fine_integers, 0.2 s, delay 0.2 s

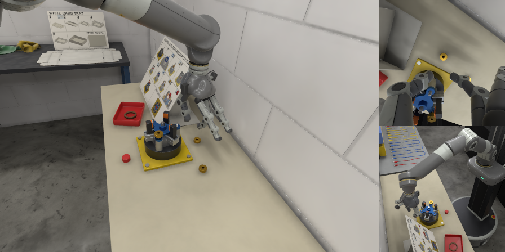R 746 37 115, -1 -2 -100, 12 -99 2, 38, tips 0 -32 176, 30 124 157, 0 29 178, -30 124 157. Camera 337 -386 523, 54 59 -60, 77 -64 7
74578,3675,11517,31190,1897,-187,3759,0,-3164,17565,3034,12434,15737,0,2925,17797,-3034,12435,15688

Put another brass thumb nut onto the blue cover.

77057,3502,6421,31230,262,28,3788,0,-3183,17561,3034,12364,15705,0,2854,17786,-3034,12442,15679
